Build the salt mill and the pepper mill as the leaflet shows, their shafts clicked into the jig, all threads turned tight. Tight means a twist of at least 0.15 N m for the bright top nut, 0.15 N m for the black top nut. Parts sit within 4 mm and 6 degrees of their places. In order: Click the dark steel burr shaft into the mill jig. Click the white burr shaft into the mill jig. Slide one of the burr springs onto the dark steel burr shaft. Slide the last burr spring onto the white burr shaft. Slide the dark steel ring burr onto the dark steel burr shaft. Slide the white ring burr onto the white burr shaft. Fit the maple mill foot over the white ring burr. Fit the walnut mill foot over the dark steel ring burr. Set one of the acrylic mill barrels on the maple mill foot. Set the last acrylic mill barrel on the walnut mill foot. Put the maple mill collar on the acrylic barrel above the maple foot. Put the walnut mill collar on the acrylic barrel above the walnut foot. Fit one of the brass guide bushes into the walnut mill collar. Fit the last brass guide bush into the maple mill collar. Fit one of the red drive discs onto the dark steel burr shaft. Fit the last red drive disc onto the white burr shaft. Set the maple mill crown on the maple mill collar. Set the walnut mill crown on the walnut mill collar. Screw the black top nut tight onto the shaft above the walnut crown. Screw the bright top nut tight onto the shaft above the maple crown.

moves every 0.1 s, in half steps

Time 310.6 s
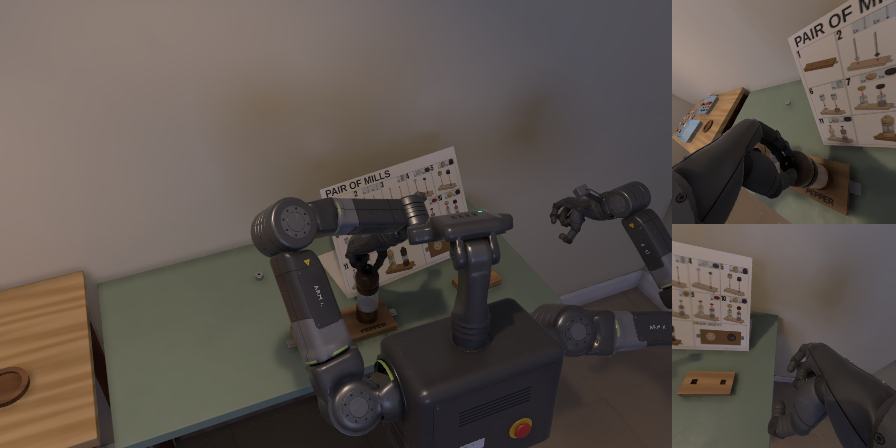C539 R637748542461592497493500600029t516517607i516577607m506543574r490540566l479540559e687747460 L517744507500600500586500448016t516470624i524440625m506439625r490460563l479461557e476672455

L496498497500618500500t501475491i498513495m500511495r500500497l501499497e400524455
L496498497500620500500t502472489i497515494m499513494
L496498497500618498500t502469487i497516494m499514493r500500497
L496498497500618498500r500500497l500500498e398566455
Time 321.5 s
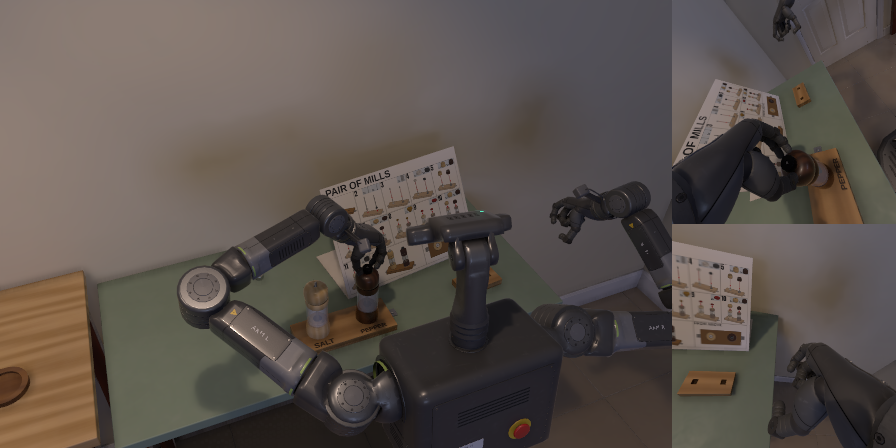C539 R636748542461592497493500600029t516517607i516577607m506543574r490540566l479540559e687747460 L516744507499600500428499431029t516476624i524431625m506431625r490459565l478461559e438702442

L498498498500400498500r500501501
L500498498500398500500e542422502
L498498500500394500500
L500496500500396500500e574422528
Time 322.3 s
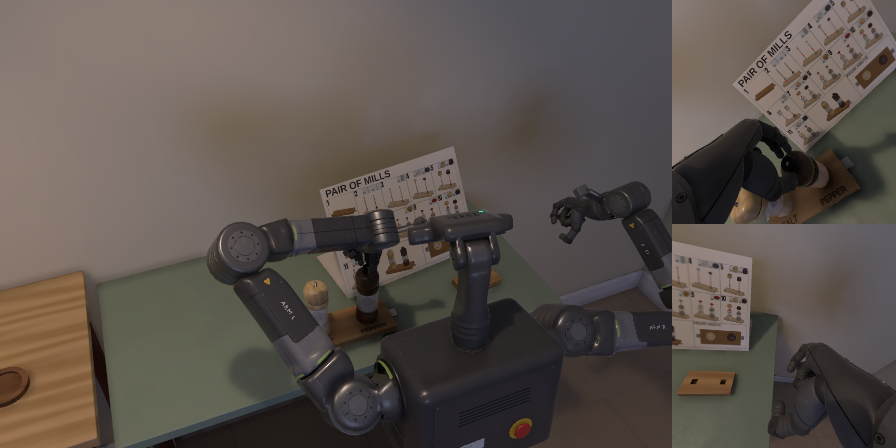C539 R637748542461592497493500600029t516517607i516577607m506543574r490540566l479540559e687747460 L517744507500600500534500406029t515476624i524431625m506431625r490460566l478461559e456679446

L496498497500498500500
hold
Lt500499500i500501500m500503500
L500500500500504500500t500496500i500504500m500505500
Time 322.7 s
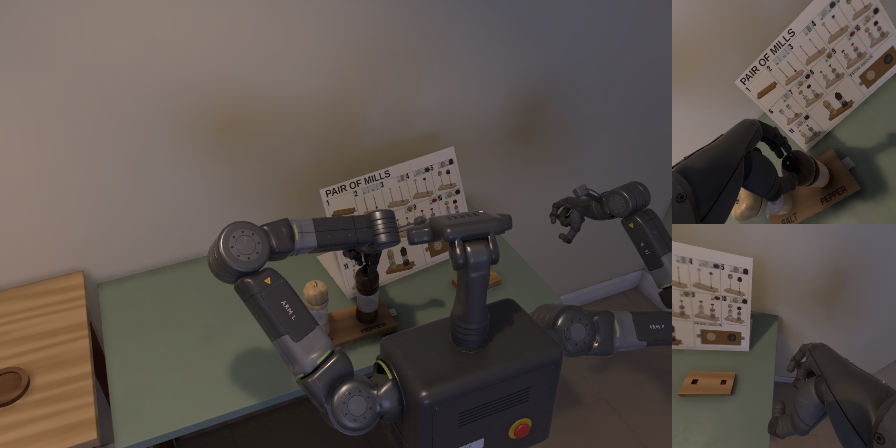C539 R636748542461592497493500600029t516517607i516577607m506543574r490540566l479540559e687747460 L516744507500600500535500406029t515475624i524432625m506432625r490460566l478461559e456679446

L500500500500506500500m500505500
Lt500496500i500504500m500505500
Lt500497500i500504500m500505500
Lt500501500i500504500m500501499
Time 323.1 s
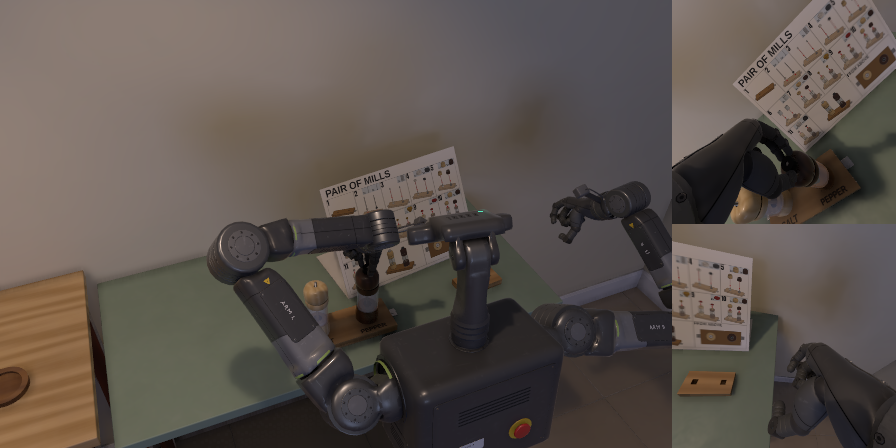C539 R636748542461592497493500600029t516517607i516577607m506543574r490540566l479540559e687747460 L517744507500600500532500405020t515472624i524436625m506437626r490460566l478461559e456679446

Li500504500m500500499
Li500505500
L498498498500504500500t501489498i499504499m500507498r500500499
L498498498500528500500t502478494i498509497m499512496r500500497l501500497
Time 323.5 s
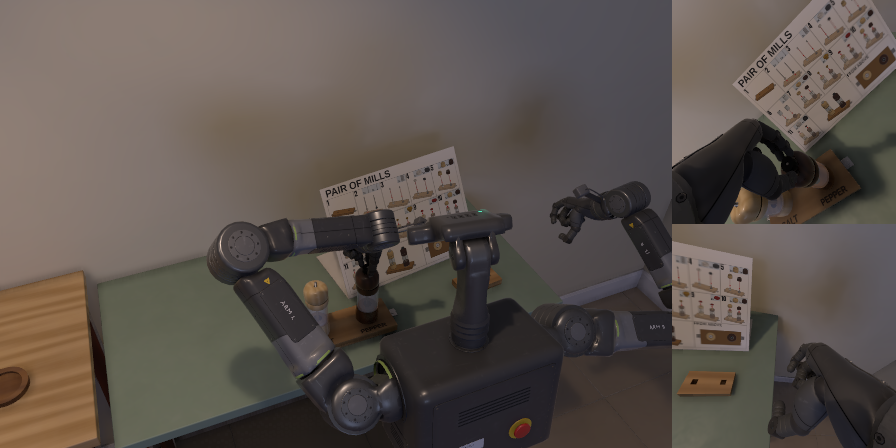C539 R637748542461592497493500600029t516517607i516577607m506543574r490540566l479540559e687747460 L517744507500600500532500405019t515472624i524439626m506437625r490460566l478461559e456679446

L498498498500556500500i498509496e453530477
L496500497500584498500t502478492i498511496m499512495r500500497
L496500497500600498500t500478492r500500497l501500498
L498500498500606498500t498476491i497513495m500512495l501500498e439572479
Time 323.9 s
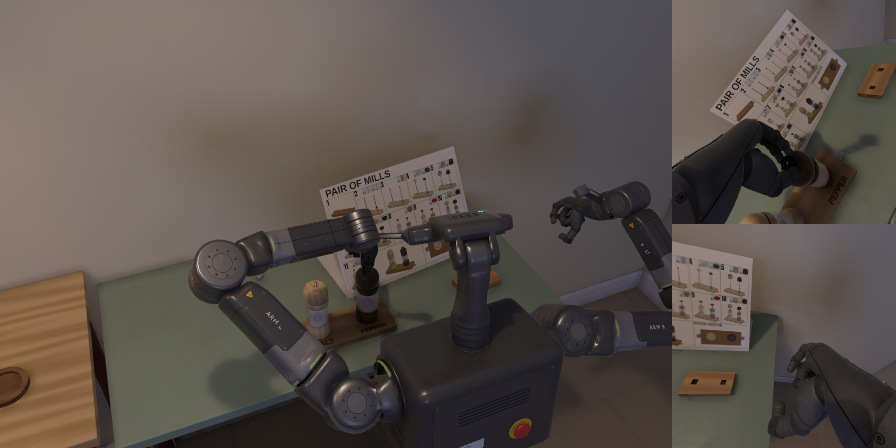C539 R636748542461592497493500600029t516517607i516577607m506543574r490540566l479540559e687747460 L516744507500600500485500401015t520469624i524438626m505440625r490460562l479461556e445688441

L500498498500604500500t496474489i497516493m500513494r500500497l500500498e452578495
L500498498500598500500t495471487i497518492m500514493r500500497l500500498e467584514
L498500498500592500500t494471487i498518493l500500498
L498498498500570498500t493471487r500499498l500499498
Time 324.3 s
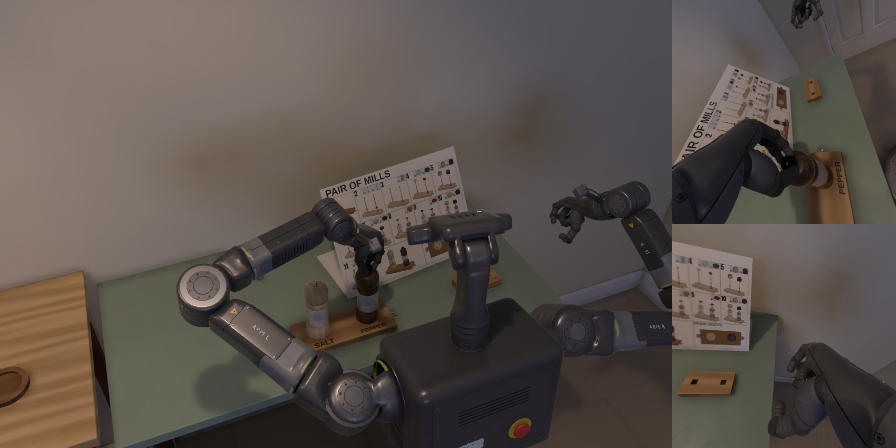C539 R636748542461592497493500600029t516517607i516577607m506543574r490540566l479540559e687746460 L517744507500600499429499429013t522468623i524439625m504441625r490460559l479461553e438703442

L498498498500540498500t492472488i497516494r500499498
hold
hold
Lt494472488r499499499l500499499
L500498498500504500500
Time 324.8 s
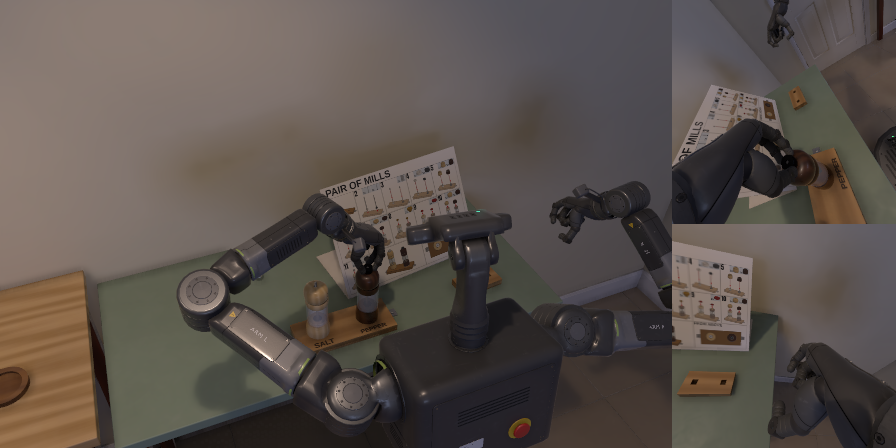C539 R636748542461592497493500600029t516517607i516577607m506543574r490540566l479540559e687746460 L516744507500600500418500442013t518468624i525439625m504441625r490459557l479460552e437707444

L500498498500522500500
L500498498500544500500t494472488r500498499l500499499
L500498498500558500500
L501498496500562500500
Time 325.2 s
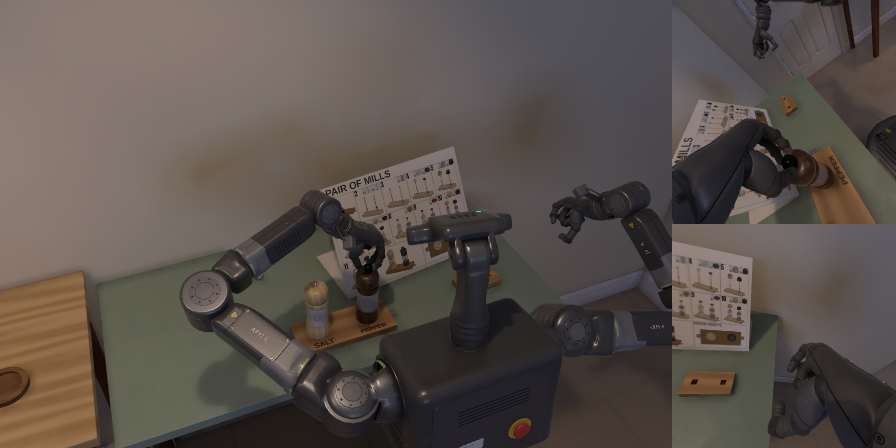C539 R636748542461592497493500600029t516517607i516577607m506543574r490540566l479540559e687747460 L516744507500600500408500461013t517468624i525438625m504442625r490457556l478458551e438710447

L501498496500562500500e523518539
L501498496500562502500t493472487
L501498494500562502500
L501498494500558500500
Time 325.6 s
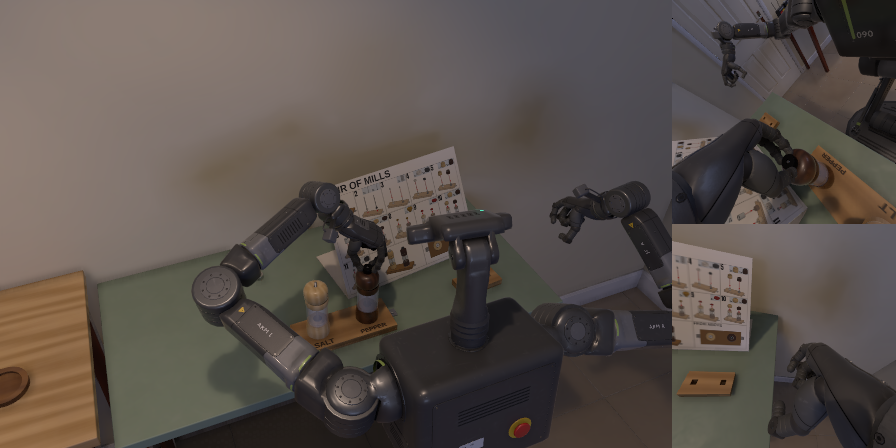C539 R636748542461592497493500600029t516517607i516577607m506543574r490540566l479540559e687746460 L516744508500600500400500499014t518468624i525438625m504442624r490457556l478458551e443714454

L501498494500540500500
L499498494500520500500t491472487
Lt504473490i496521492m501511495
Lt514482494i497517494m500510495
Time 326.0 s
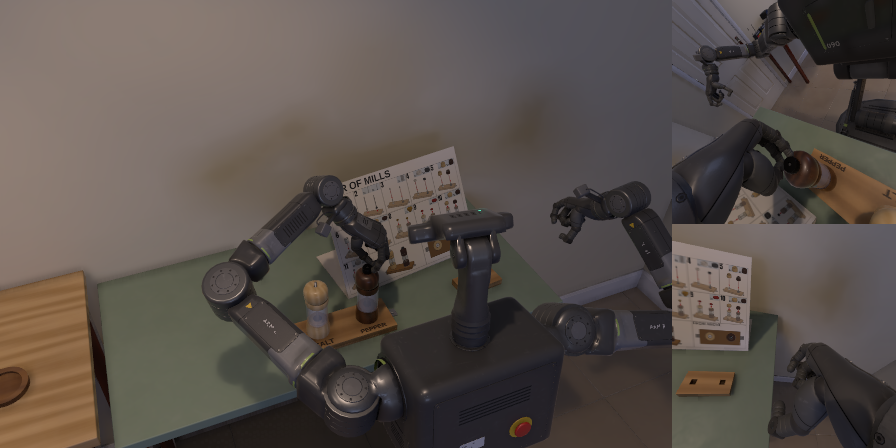C539 R637748542461592497493500600029t516517607i516577607m506543574r490540566l479540559e687746460 L518744508501600500402501517000t503453617i524442624m506445623r490457556l478458551e445716458

Lt514485495m500513495
L494500499500500500500t513488495i497514494m499514493
Lt512488495i496515494m499516493
Lt512487494i496516494
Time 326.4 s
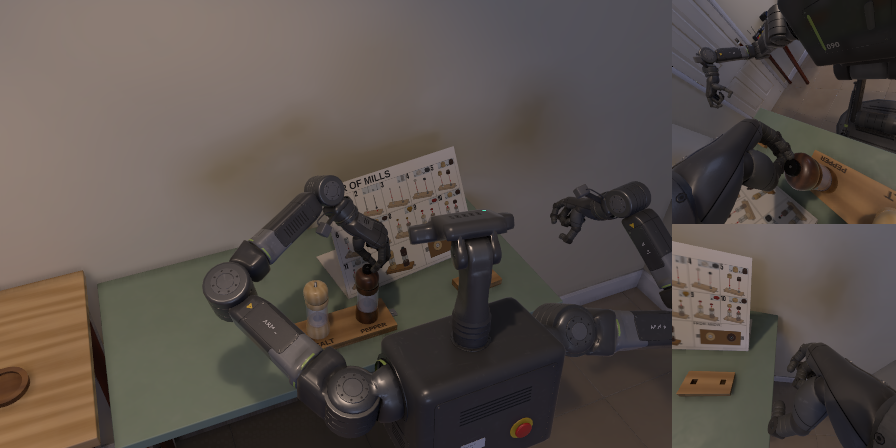C539 R637748542461592497493500600029t516517607i516577607m506543574r490540566l479540559e687746460 L518743507502600501402502518000t506448616i524445624m509444625r490457556l478458551e446716458

Lm496517492
Lt511486494i497516493m495517491
Lt511492497i497511495m497513493r500500501l500501501
Lt510509504i499497499m501501497r500501504l501502504
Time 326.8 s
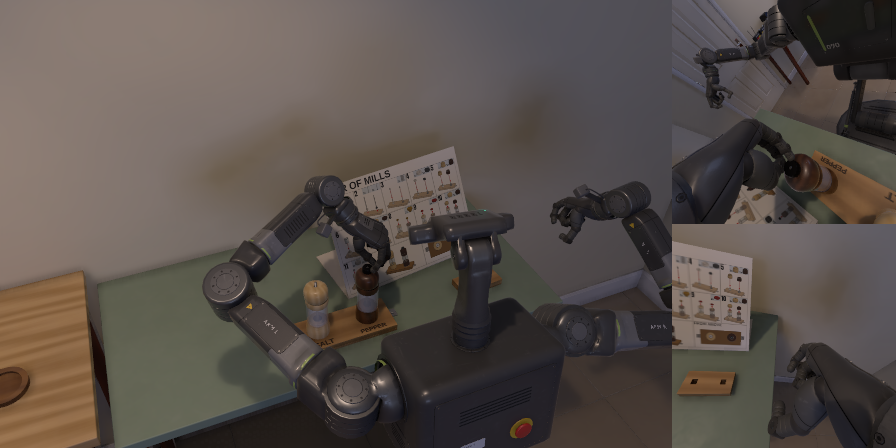C539 R637748542461592497493500600029t516517607i516577607m506543574r490540566l479540559e687746460 L519743507502600501402502518000t506448617i524446625m506444626r490457556l478458551e446716458

Lt508527507i501485501m500486500r500503509l501501505
Lt508532507i501482501m501484500r500502505l501501505
Lt510536507i500484501l500501503
Lt514535506i499493500r500500502l500500502
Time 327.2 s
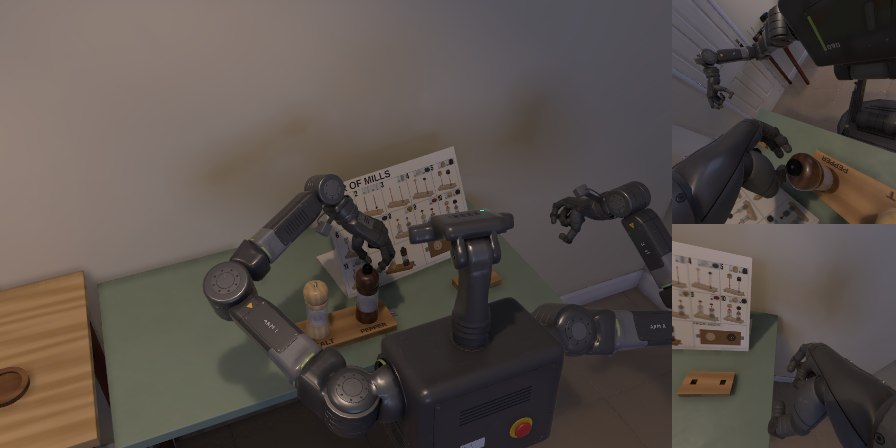C539 R637748542461592497493500600029t516517607i516577607m506543574r490540566l479540559e687746460 L518742508502600501402502518022t508466621i524429625m506429626r490460563l479460556e446716458

Lt515529503l500500502
Lt504506501i500501500m500500499
Lt497493500r500500502
Lt495488500l500500501
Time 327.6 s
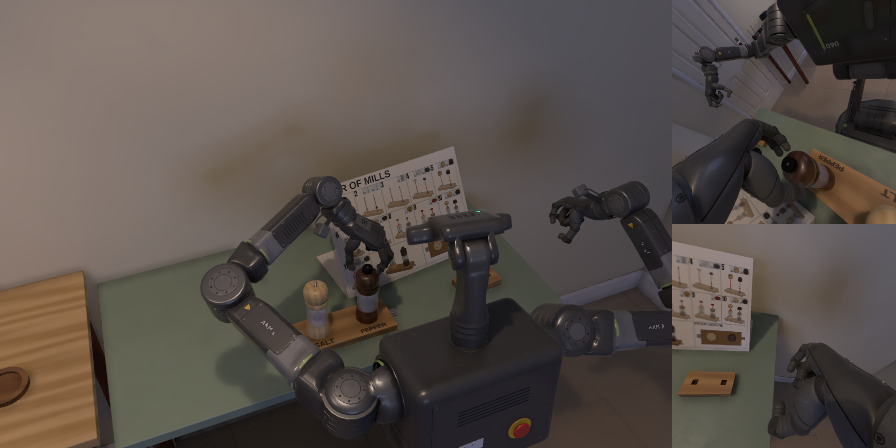C539 R636748542461592497493500600029t516517607i516577607m506543574r490540566l479540559e687746460 L517744507501600500402501518045t519488624i523428625m506428625r490460565l478460558e446716458

hold
Lt499495500
L494496497t499498500l501501501
L492494497500498502500
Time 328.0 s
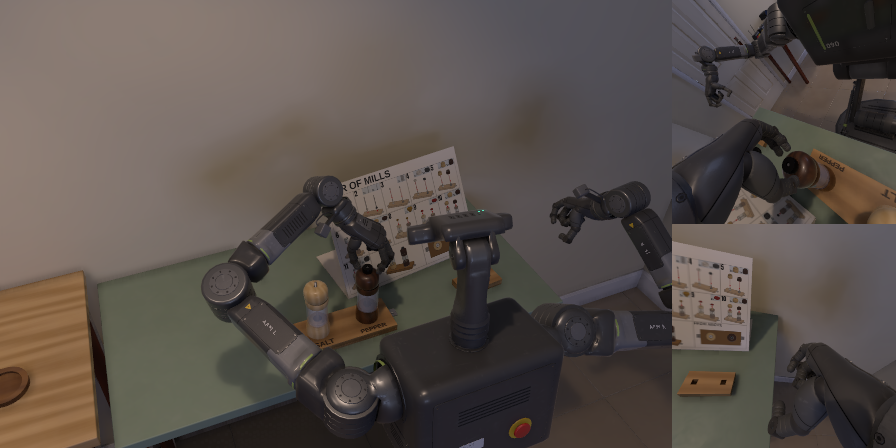C539 R636748542461592497493500600029t516517607i516577607m506543574r490540566l479540559e687746460 L517744507501600500402501518036t515479624i523428625m506428625r490460566l478460559e446716458

L492490497
L494488497
L498486498
L498486498
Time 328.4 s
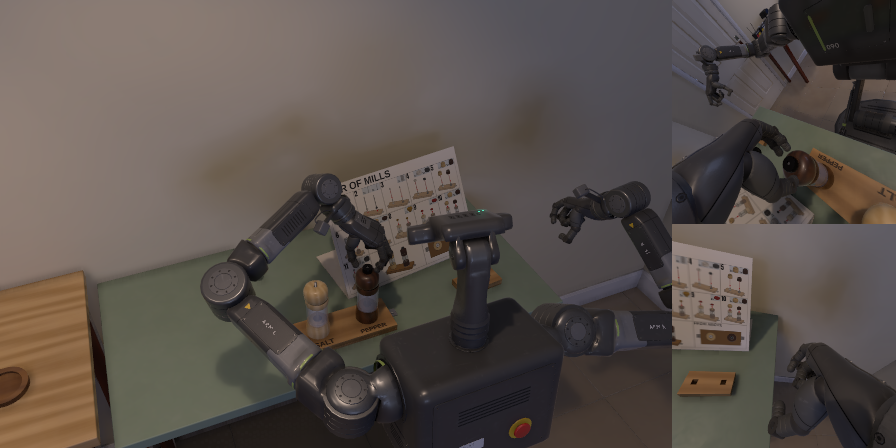C539 R636748542461592497493500600029t516517607i516577607m506543574r490540566l479540559e687746460 L516742507500600500401500517036t515479624i523428625m506428625r490460566l479461560e445715458

L500488498
hold
hold
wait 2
L498500498t500495500i500502500m500502500r500500499l500500499
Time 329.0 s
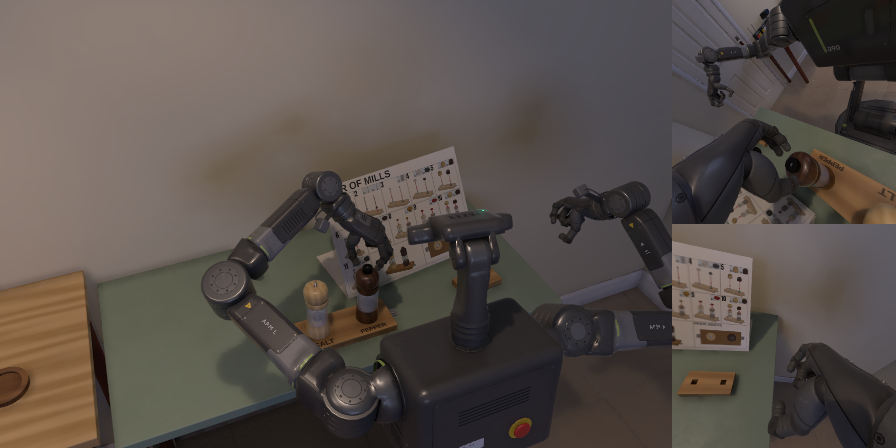C539 R636748542461592497493500600029t516517607i516577607m506543574r490540566l479540559e687746460 L517740507500600500401500517036t515479624i523428625m506428625r490460566l479461560e446714458

L498504498t500498500r499500500l500500499
L498508498t500495500i500503500r500500499
L498510498t500501500i500501500r500500501l500500501
L498510498t500501500
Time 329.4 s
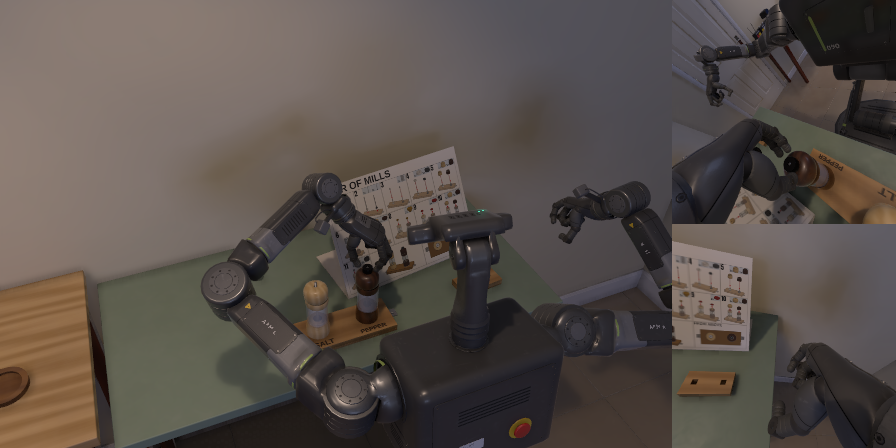C539 R636748542461592497493500600029t516517607i516577607m506543574r490540566l479540559e687746460 L516742507500600500401500517030t515475624i523431625m506429625r490460566l479461559e446715458

L498510498i500499500
L498508498
hold
hold
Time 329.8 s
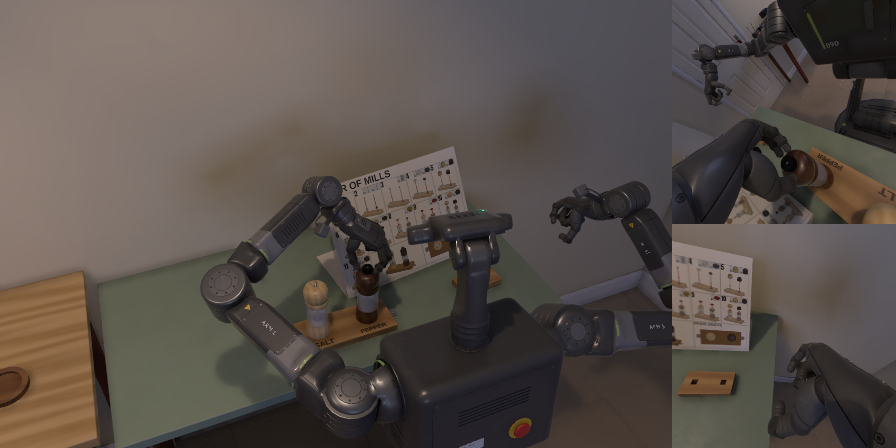C539 R636748542461592497493500600029t516517607i516577607m506543574r490540566l479540559e687746460 L516744507500600500401500517032t515477624i523430625m506429625r490460567l479461560e445716458

hold
L498500498500504500500t500496500i500504500m500503500
L498500498500506500500t500495500i500505500m500504500
L498498498500506500500i500505500m500504500
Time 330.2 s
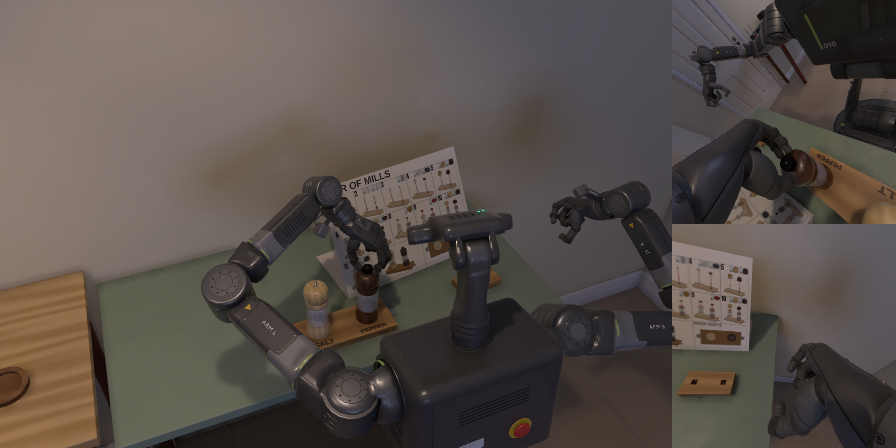C539 R636748542461592497493500600029t516517607i516577607m506543574r490540566l479540559e687746460 L516744507500600500402500519025t515473624i523433625m506432625r490460567l479461560e446716458

Lt500496500i500505500m500504500
Lt500496500i500505500m500504500
Lt500496500i500505500m500504500
Lt500501500i500501500m500504500
Lt500499499i500502499m500501500
Lt501486496i499508498m500505498r500500498l500500498
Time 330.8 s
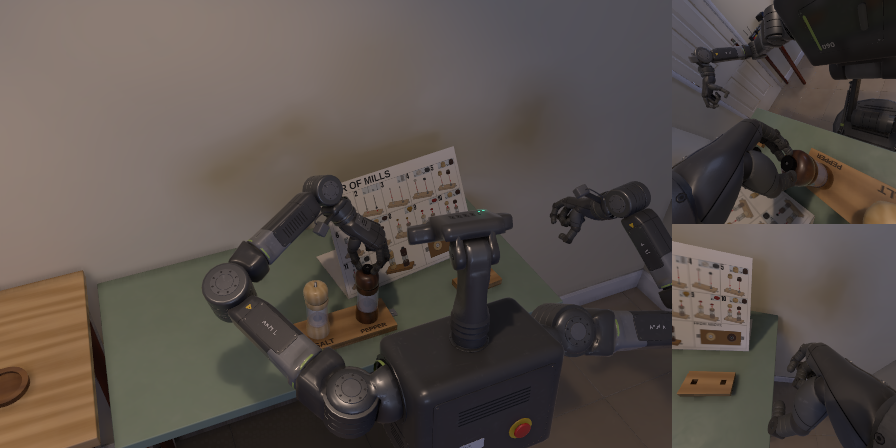C539 R637748542461592497493500600029t516517607i516577607m506543574r490540566l479540559e687746460 L516744507500600500402500520020t515472624i524437626m506437625r490460566l478461560e446716459

Lt503473490i498514495m500510495r500500497l501500497
Lt504466486i497518494m499515493
L498498498500504500500t504468486i497517493r500500497l501499497
L500498498500526500500i497518493r500500497
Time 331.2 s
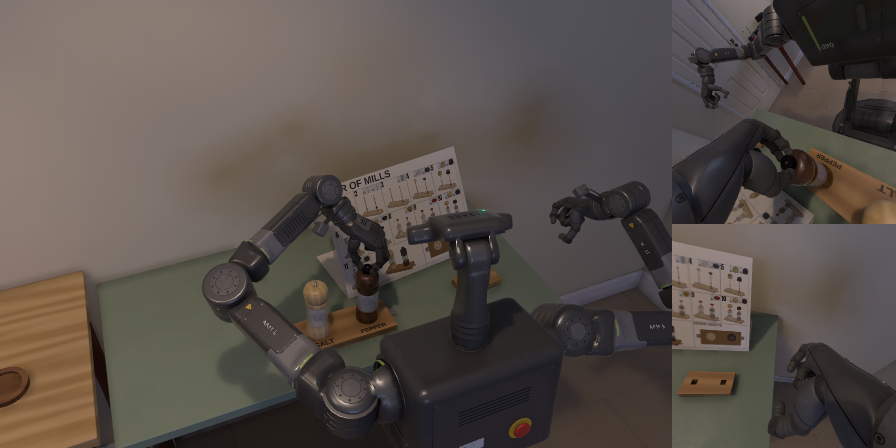C539 R636748542461592497493500600029t516517607i516577607m506543574r490540566l479540559e687746460 L516744507500600500402500522015t514468624i524438626m506438625r490460563l479460556e446716459

L500498498500548500500t504476491i498515495m500511495l501500498e533502532
L500498498500564500500t504478492i498514495m500509496r500500497l500500498
L498498498500564500500t503475490i497515494m500510495l500500498
L499498496500544500500t501472489i496516494m500512495r500500497l500500498
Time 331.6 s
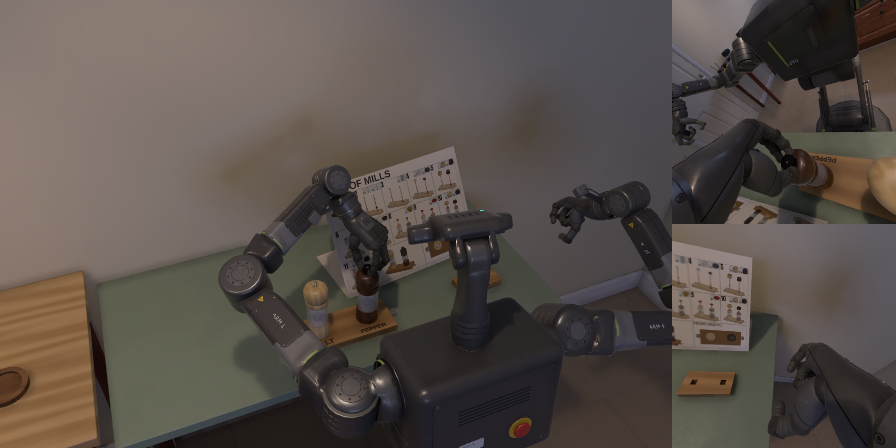C539 R637748542461592497493500600029t516517607i516577607m506543574r490540566l479540559e687746460 L516744507500600500418500557014t519468624i525438625m505439624r490460560l479460554e453717465

L499498496t499470487i496518493m500513494r500499497l500499498
Ll500499498
Lt497470487i496518493m501512494
Lr500499499l500499499
Lt498484495i497509497m501506497
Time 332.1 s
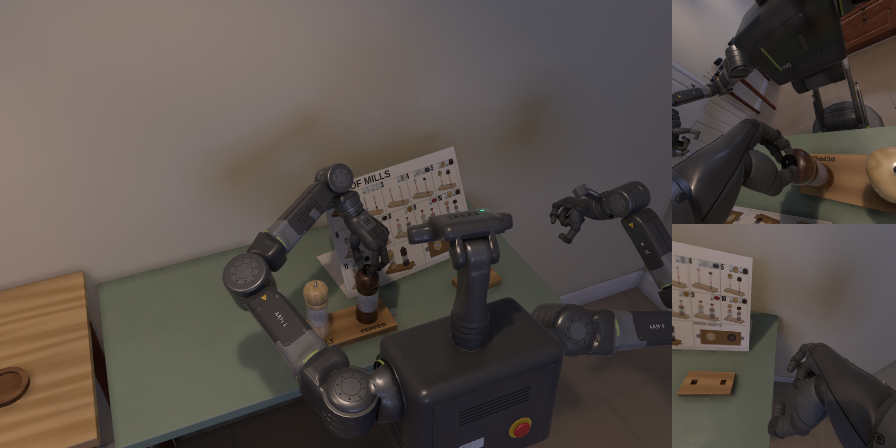C539 R636748542461592497493500600029t516517607i516577607m506543574r490540566l479540559e687746460 L517744507501600500420500560013t520467624i525438625m505440624r490459557l478459551e455718467

Lt500500499i500501500m499500500r500500501l500500501
Lt500501500i500499500m499499500r500501501l500501501
Lt500501500i500499500m500498500
Lt500501500i500498500m500498500
Lt500502500i500497500m500497500
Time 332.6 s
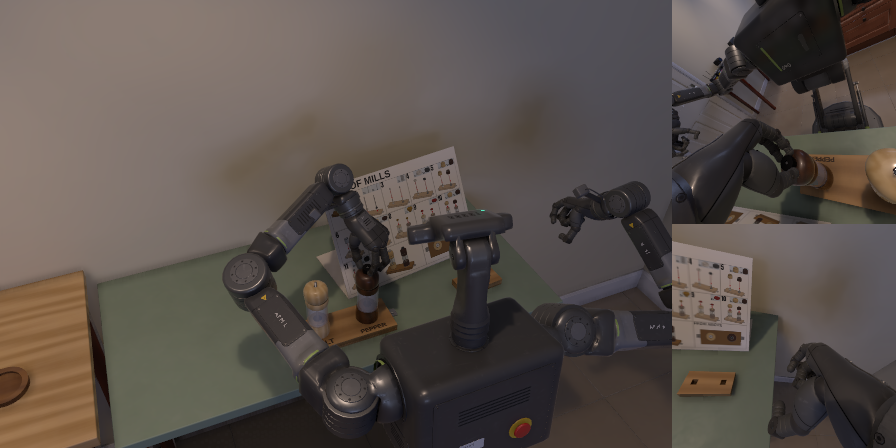C539 R636748542461592497493500600029t516517607i516577607m506543574r490540566l479540559e687746460 L516744507500600500420500560018t520470624i525437626m504437625r491460558l478459552e455718467

Lt498509500i500491500m501490500r500500502l501501502
Lt497509500i499492499m502489500r500500504l501502503
Lt496506500m502493500r500501504l501501505
Li499498500r500502503
